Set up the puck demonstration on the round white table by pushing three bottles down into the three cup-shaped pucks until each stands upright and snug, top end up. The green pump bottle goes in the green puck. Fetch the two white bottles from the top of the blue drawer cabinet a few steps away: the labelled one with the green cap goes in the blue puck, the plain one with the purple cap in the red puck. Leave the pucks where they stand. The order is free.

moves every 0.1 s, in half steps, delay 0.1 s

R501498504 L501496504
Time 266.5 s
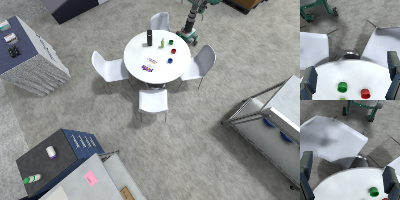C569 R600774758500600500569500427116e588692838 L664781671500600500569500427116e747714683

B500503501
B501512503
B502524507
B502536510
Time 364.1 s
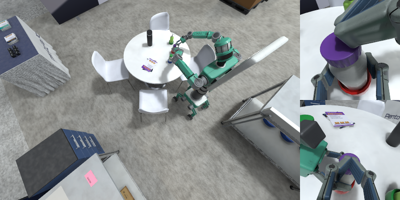C569 R584816587415543469465499594000e699768562 L581835587473547584595500531054e569764475

hold
R498520498 L499516496
R498500498 L499506496495500497530
R500496498 L499504496
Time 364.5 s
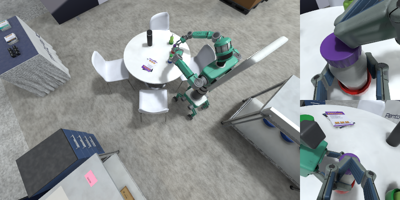C569 R584816587416544469465500594000e699767562 L581835587473548583595500531054e569764475

hold
hold
R501498496
R501498496 L501496496
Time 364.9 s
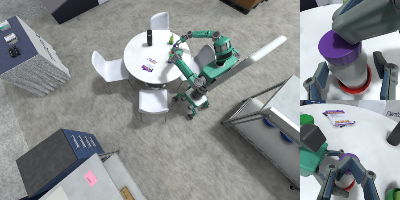C569 R584816587416545469465500594000e700765562 L581836587474549583595500531084e569763475

R504494497 L503494492
R519474503e515498508 L508482473
R538450511e534476513 L515468451
R559432520 L521454434
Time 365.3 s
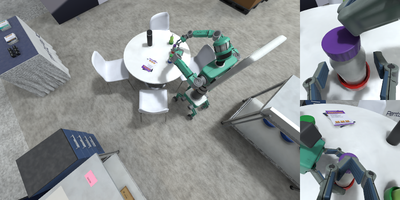C569 R587813588416545469465500594000e702764563 L582834584474550583595499531084e568761474

R570430522 L525444426e473442468
R572436524 L522434428
R568442522 L519428435
R555450518 L516426445
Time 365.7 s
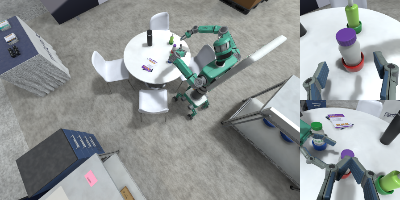C569 R601799593416545469465500594000e715754567 L586822569474549583595499531084e561749467

R542458512 L513430454
R523476505 L511440462
R508490501 L508452469
L505472481
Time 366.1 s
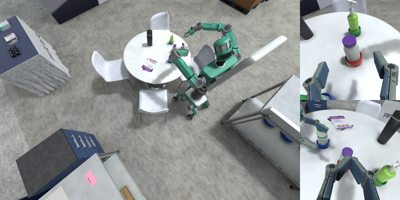C569 R609793596416545469465500594000e723748567 L590808560474549583595499531084e559737460

hold
hold
hold
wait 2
R519476505500500500540 L501476492
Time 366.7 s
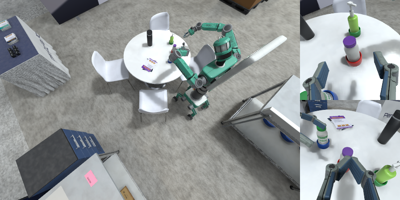C569 R608793596416545469465500594000e723748567 L590806559474550583595499531084e558734458

R538454513500500500540 L502454488
R548444513500500500540 L506438483
R542452510500500500540 L507440481e507458479
R523472507500500500540 L504446483
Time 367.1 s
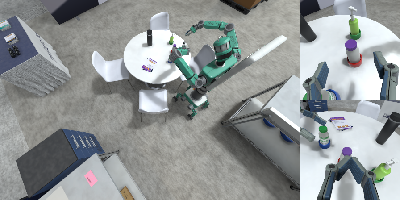C569 R615786598416545469465500594000e729744567 L590799557474549583595499531084e559729455

R508488501500500500540 L502456488
R499498496500500500540 L501474492
R497496496500500500529
L499496496
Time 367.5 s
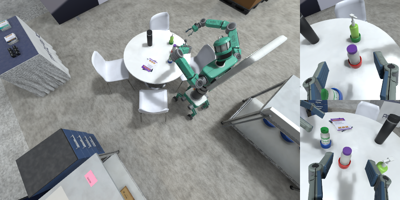C569 R618783600416545469465500594074e731742566 L591790555474549583595499531084e560722451

hold
hold
hold
hold
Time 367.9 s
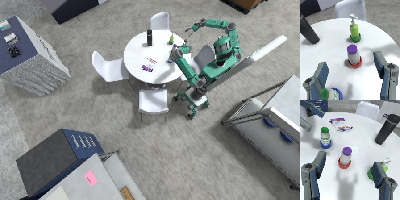C569 R618783600416545469465501594085e731742566 L591790555474550583595499531084e560722451

hold
hold
hold
hold
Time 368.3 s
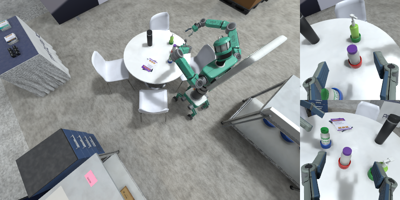C569 R618783600416545469465501594085e731742566 L591790555474550583595499531084e560722451

done
